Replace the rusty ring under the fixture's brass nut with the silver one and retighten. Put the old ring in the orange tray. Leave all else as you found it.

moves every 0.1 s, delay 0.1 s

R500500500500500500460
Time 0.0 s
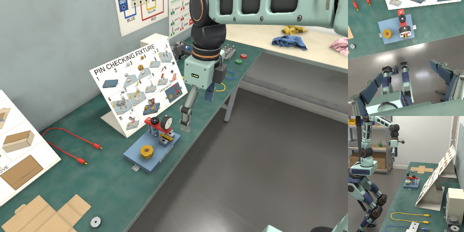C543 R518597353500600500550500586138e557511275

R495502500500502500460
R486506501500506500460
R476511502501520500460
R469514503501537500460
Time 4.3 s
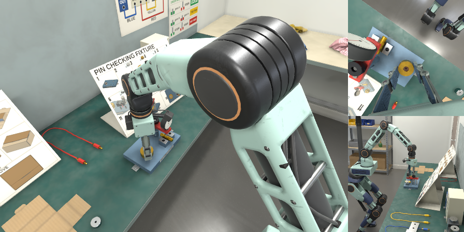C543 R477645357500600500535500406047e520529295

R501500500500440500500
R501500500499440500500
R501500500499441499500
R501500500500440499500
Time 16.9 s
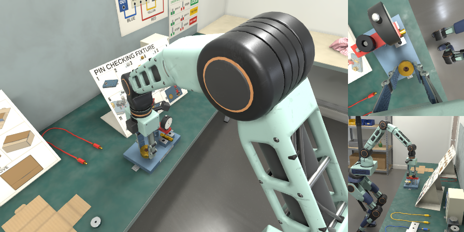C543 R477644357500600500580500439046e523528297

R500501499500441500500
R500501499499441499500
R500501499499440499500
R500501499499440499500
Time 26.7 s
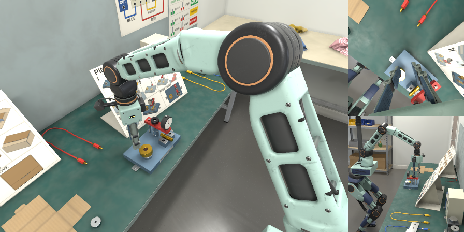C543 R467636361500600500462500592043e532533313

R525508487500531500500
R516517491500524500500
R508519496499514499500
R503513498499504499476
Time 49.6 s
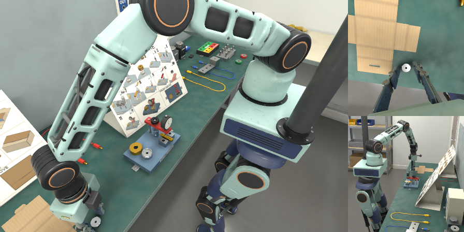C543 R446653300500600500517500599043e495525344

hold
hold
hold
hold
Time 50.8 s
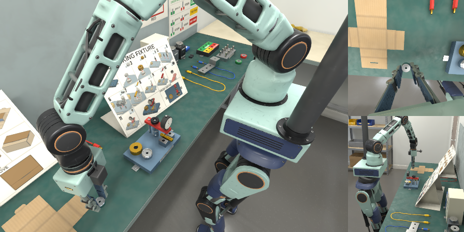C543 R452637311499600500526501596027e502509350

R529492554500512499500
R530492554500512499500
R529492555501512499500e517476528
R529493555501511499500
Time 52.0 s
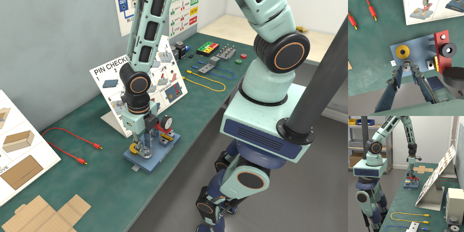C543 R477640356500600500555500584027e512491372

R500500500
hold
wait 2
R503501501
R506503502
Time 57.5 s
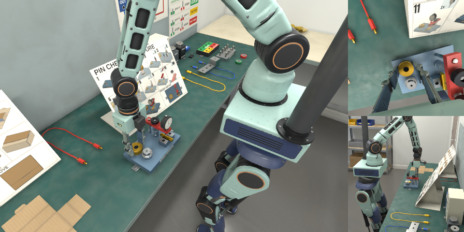C543 R467648363500600500555500583046e504499376

R500483500500497500500
R500479500500485500500
R501480500500470499500
R501485499500459499500
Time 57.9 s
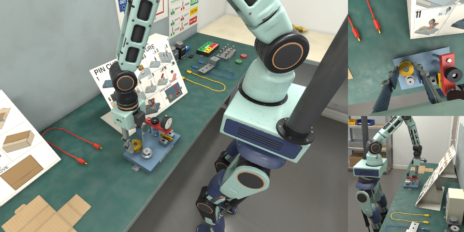C543 R467642363500600500547500588046e507495378

R503489498500452500500
R506493497500450500500
R508495496500449500500
R508498495500450500500e500502518
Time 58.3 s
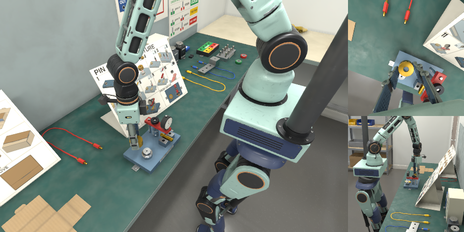C543 R469637362500600500480500598046e510493385

R509499495500449500500e499504518
R509500495500449499500e499504517
R509500495500449499500e499505515
R510500495500449500500e499505515
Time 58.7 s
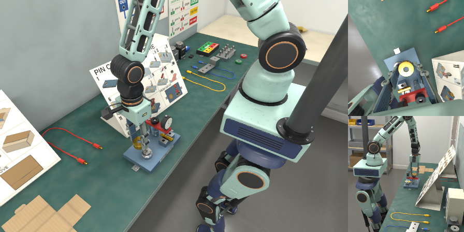C543 R472637360500600500418500557046e510494392

R510500495500450500500e499505515
R509502495500449500500e498507515
R508505495500453500500
R506508496500465500500
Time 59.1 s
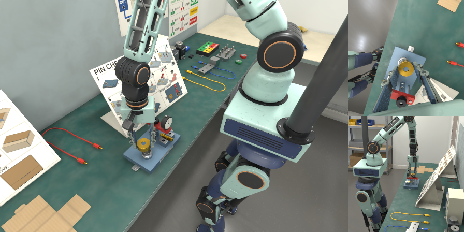C543 R477637358500600500401500483046e510496399

R504509498500479500500
R502507499500491500500
hold
R500500500500500500500
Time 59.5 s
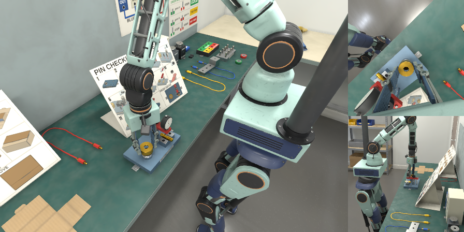C543 R478640357500600500414500449046e507499400

hold
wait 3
R500502499
R501505498
R501506498
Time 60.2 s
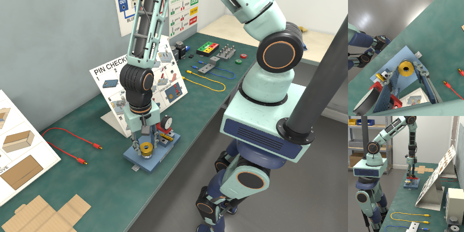C543 R478641357500600500414500449046e507499400

R501505498
R500503499
R500503500
hold
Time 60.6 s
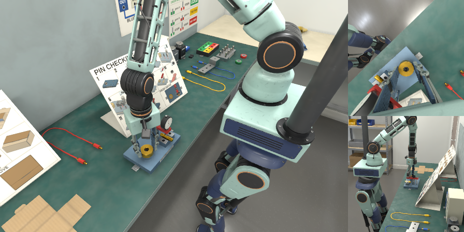C543 R479643356500600500414500449046e505501399

hold
R500502500500523500500
R500502500499547500500
R500502500499557500500
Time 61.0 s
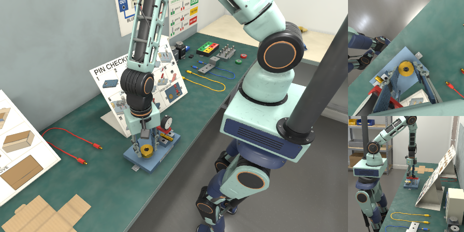C543 R479643356500600500408500460046e506500398

R500502500500558500500
R500502500500557500500
R501502501500557500500
R501502501500557500500
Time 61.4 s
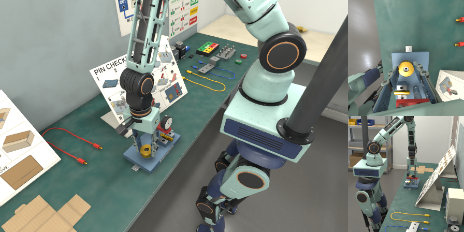C543 R478643356500600500410500543046e507496389

R501501501500557500500
R501501501500557500500
R501501501500557500500e503497481
R501501500500557500500
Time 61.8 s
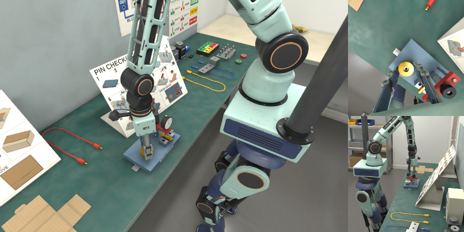C543 R478643357500600500473500596046e509494379

R501501500500558500500
R501501500500558500500
R501501500500557500500
R501501500499558500500
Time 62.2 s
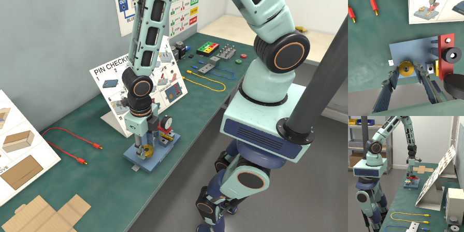C543 R478643357500600500555500583046e510492371

R501501500499557500500
R500500500500556500500
R500500500500554500500
R500500500500541500500
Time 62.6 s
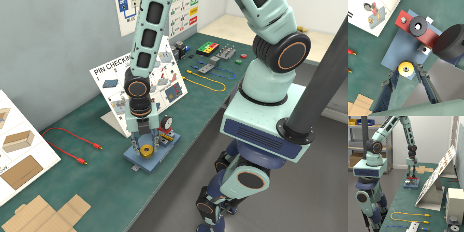C543 R478643357500600500599500512046e512492363

R499500500500526500500
R499500500500520500500e500500497
R499500500500518500500
R499500500500518500500
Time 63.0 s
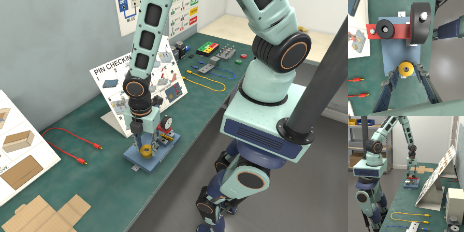C543 R479643357500600500593500465046e512492359

R499500500500518500500
R499500500500514500500
R499500500500509500500
R499500500500507500500
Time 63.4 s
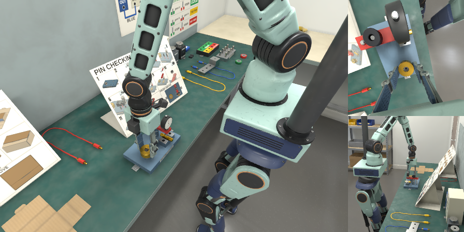C543 R479643357500600500582500442046e513493357

R499500500500507500500
R499500500500507500500
R498500500500506500515
R498500501500503500508
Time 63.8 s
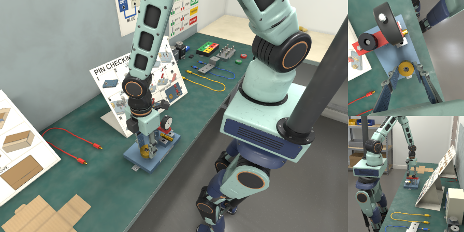C543 R479643357500600500575500433046e513493356

R499500501500501500500
hold
hold
hold
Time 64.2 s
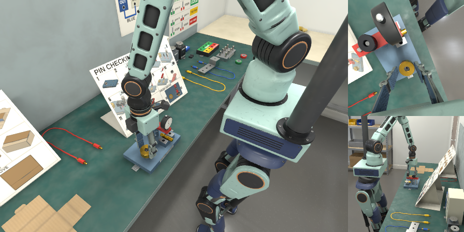C543 R478643357500600500572500431054e513493356

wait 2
R500501499500475500500
R500501499500450500500
R500500500500441500500
R501499500500441500500
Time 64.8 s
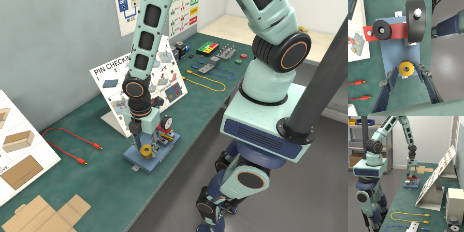C543 R478644357500600500596500472054e512493359

R501500500500440500500
R500500500500441500500
R500500500500440500500
R500500500500442500500e496502522
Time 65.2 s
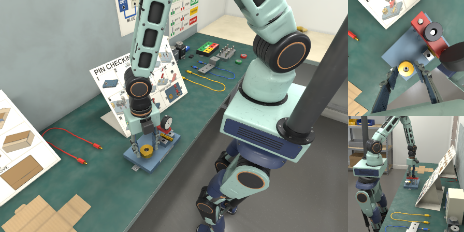C543 R478643357500600500582500558054e511492366

R500501500500441500500
R500501500500441500500
R501500500500441499500
R500500500500440500500
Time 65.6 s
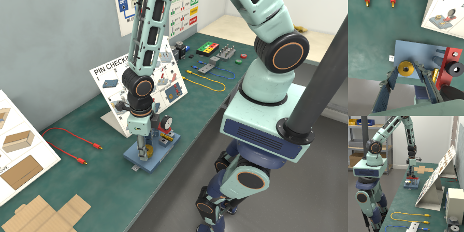C543 R478644357500600500506500600054e509493375

R499500500500441500500
R500500499500441500500
R500500500500440500500
R500500500500441500500
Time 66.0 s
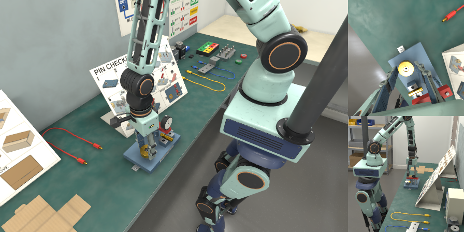C543 R478643357500600500426500568054e508495384

R501500500501440500500
R501501500501441500500e495511525
R500501499500441500500
R500500500500441499500
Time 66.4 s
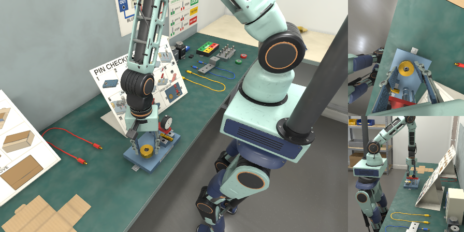C543 R479644357500600500401500485054e506499394

R500500500500440500500
R500500499500444500500
R500500500500456500500
R500501500500473500482
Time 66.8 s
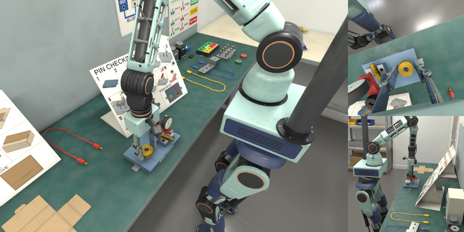C543 R478643356500600500447500415054e505504404

R501501500500487500500
hold
hold
hold
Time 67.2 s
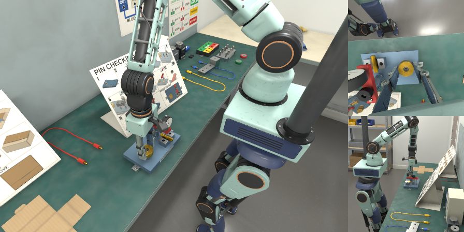C543 R479644357500600500463500407047e504505406

hold
hold
hold
R500500499499525500500
R500500499499550500500
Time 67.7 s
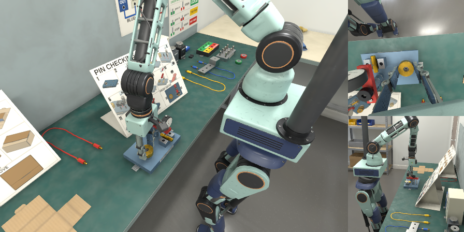C543 R479644357500600500459500409046e504505405

R500500500499560500500
R500500500499560500500
R500499500500559501500e503490482
R500499500500559501500
